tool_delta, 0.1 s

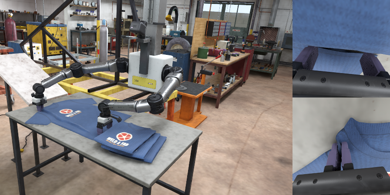R -785 747 1714, 0 100 -1, 48 1 88, 7. L -224 727 1396, 0 100 0, -43 0 -90, 94. Base. Camera 762, 2 32 95, 100 -7 0

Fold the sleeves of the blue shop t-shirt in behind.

R499501503500500500501 L504500500500500499500 B500500500
